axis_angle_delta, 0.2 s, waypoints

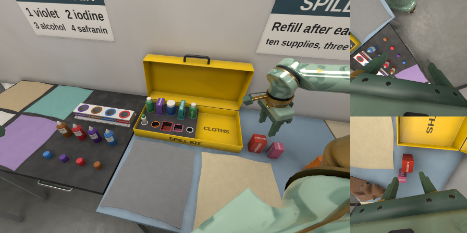R 256 -512 147, -8 -16 -98, 91 -42 0, 55. L 484 226 319, 0 0 -100, 0 100 0, 110. Base. Head -31 46. Camera 120 -42 568, 59 -36 -72, -52 -85 0

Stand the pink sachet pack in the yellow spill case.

right position: -2.6 -1.2 0.0; rotation: 0.00 0.00 -1.00 8.5; gripper: 5.8
left position: 0.0 0.0 0.0
